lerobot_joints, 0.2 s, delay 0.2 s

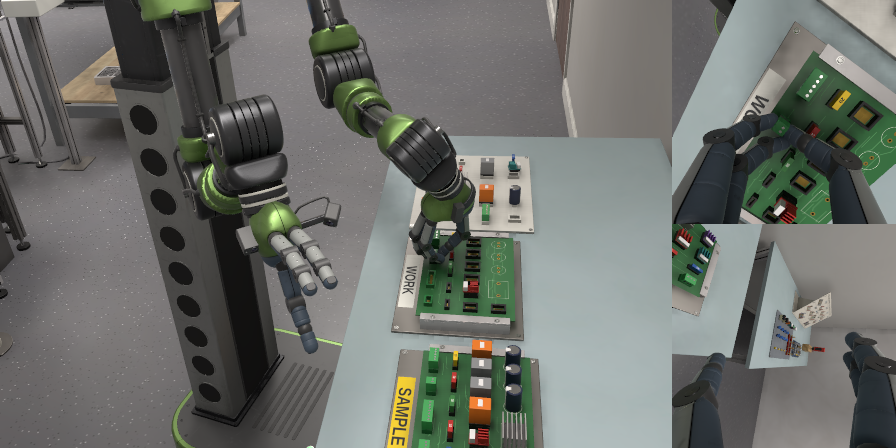R joints 44 6 129 0 -109 -1, 459 -582 257, 67 -62 -41, 30 -28 91, 126, tips 0 -75 146, 12 74 147, -12 74 147. L joints -48 29 68 -35 -102 -99, 470 -139 39, -17 4 -98, 74 67 -10, 0, tips 0 7 143, 12 -14 146, -12 1 143. Torso joints 694. Base. Camera 774 -1139 787, -37 75 -54, 91 40 -8
{"right_j1.pos": 43.9, "right_j2.pos": 5.9, "right_j3.pos": 128.5, "right_j4.pos": 0.5, "right_j5.pos": -108.6, "right_j6.pos": -0.6, "right_grip.pos": 100, "right_thumb_x.pos": 0.0, "right_thumb_y.pos": -74.9, "right_thumb_z.pos": 145.6, "right_index_x.pos": 11.5, "right_index_y.pos": 73.7, "right_index_z.pos": 146.7, "right_middle_x.pos": -11.5, "right_middle_y.pos": 73.7, "right_middle_z.pos": 146.7, "left_j1.pos": -47.8, "left_j2.pos": 29.2, "left_j3.pos": 68.0, "left_j4.pos": -35.0, "left_j5.pos": -102.3, "left_j6.pos": -99.5, "left_grip.pos": 0, "left_thumb_x.pos": 0.0, "left_thumb_y.pos": 7.3, "left_thumb_z.pos": 142.6, "left_index_x.pos": 11.5, "left_index_y.pos": -14.4, "left_index_z.pos": 146.3, "left_middle_x.pos": -11.5, "left_middle_y.pos": 1.1, "left_middle_z.pos": 142.6, "t1.pos": 693.6, "forward.pos": 0.0, "left.pos": 0.0, "turn_left.pos": 0.0}

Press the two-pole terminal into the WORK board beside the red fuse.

{"right_j1.pos": 44.0, "right_j2.pos": 6.2, "right_j3.pos": 128.5, "right_j4.pos": 0.6, "right_j5.pos": -108.7, "right_j6.pos": -0.6, "right_grip.pos": 100, "right_thumb_x.pos": 0.0, "right_thumb_y.pos": -74.8, "right_thumb_z.pos": 145.6, "right_index_x.pos": 11.5, "right_index_y.pos": 73.6, "right_index_z.pos": 146.8, "right_middle_x.pos": -11.5, "right_middle_y.pos": 73.6, "right_middle_z.pos": 146.8, "left_j1.pos": -47.9, "left_j2.pos": 29.1, "left_j3.pos": 67.6, "left_j4.pos": -34.9, "left_j5.pos": -102.2, "left_j6.pos": -99.2, "left_grip.pos": 0, "left_thumb_x.pos": 0.0, "left_thumb_y.pos": -7.3, "left_thumb_z.pos": 135.7, "left_index_x.pos": 11.5, "left_index_y.pos": 3.7, "left_index_z.pos": 140.0, "left_middle_x.pos": -11.5, "left_middle_y.pos": 5.8, "left_middle_z.pos": 140.2, "t1.pos": 692.6, "forward.pos": -0.1, "left.pos": -0.1, "turn_left.pos": 0.0}
